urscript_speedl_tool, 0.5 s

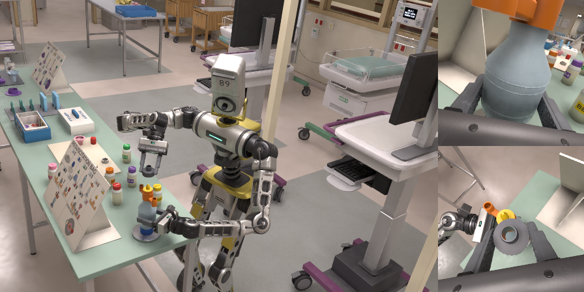R -189 885 1431, -8 75 -65, -99 0 12, 48. L -190 1065 1385, -89 9 45, 45 0 89, 70. Base. Camera 1159, 5 46 88, 100 -10 0

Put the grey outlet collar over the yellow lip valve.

speedl(in_tool([0.017, -0.018, 0.005, 0.04, 0.00, -0.04]), a=5) # right
rq_move(167) # right
speedl(in_tool([0.000, 0.000, 0.000, 0.00, 0.00, 0.00]), a=5) # left
rq_move(115) # left
set_base([0.000, 0.000, 0.000])
